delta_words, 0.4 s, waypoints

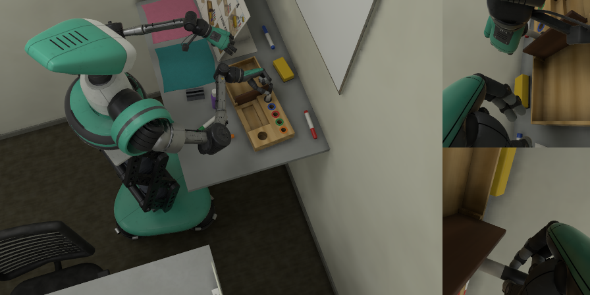R 135 1645 982, 70 42 -57, 62 2 78, 6, tips 15 31 124, 16 60 125, 7 44 66, -9 40 59, -21 38 54. L -37 1610 1167, 35 89 28, -80 12 59, 27, tips 15 -26 124, 24 -68 126, 6 -67 125, -10 -40 66, -21 -39 60. Base. Camera 1761, -4 92 40, 100 4 0

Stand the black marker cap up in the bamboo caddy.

R right 0 open 4t500497500i499503500m500500500r500500500l500501500 L right 0 close 1t500500500i500500500m500500500r500500500l500501499 B500500500
